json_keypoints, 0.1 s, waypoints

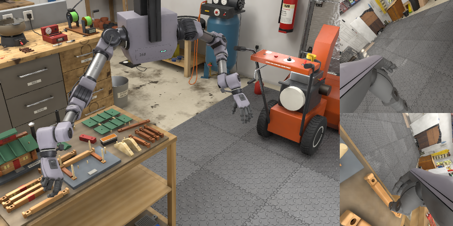R 579 -672 812, 8 -48 -88, 92 38 -12, 26, tips 15 26 125, 22 67 125, 5 67 125, -11 40 66, -27 38 59. L 303 443 735, 0 0 -100, -100 0 0, 96, tips 15 12 123, 26 -105 124, 5 -106 125, -16 -106 122, -40 -102 103. Base. Camera 1726 -664 1755, -79 36 -49, 42 91 -1
{"right": {"points": [569.1, -615.2, 917.1, 557.3, -681.0, 814.8, 599.7, -663.6, 809.1], "thumb": [15.0, 26.1, 124.8], "index": [22.3, 67.4, 125.4], "middle": [5.0, 67.2, 125.4], "ring": [-11.3, 40.2, 66.0], "little": [-27.1, 37.7, 59.2]}, "left": {"points": [303.2, 443.0, 855.1, 245.3, 442.8, 735.1, 361.3, 442.9, 735.2], "thumb": [15.0, 12.0, 123.1], "index": [25.9, -105.4, 124.4], "middle": [5.0, -106.2, 125.3], "ring": [-16.1, -106.3, 121.7], "little": [-39.7, -102.0, 103.2]}, "base": [0.0, 0.0, 0.000]}

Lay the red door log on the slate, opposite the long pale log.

{"right": {"points": [565.5, -616.9, 918.1, 553.8, -683.0, 816.0, 596.8, -665.3, 810.3], "thumb": [15.0, 27.7, 124.8], "index": [22.4, 67.3, 125.4], "ring": [-11.4, 40.2, 66.1], "little": [-27.3, 37.3, 58.9]}, "left": {"points": [303.1, 443.0, 858.6, 245.3, 442.8, 738.5, 361.3, 442.9, 738.7]}, "base": [0.2, 0.0, 0.000]}
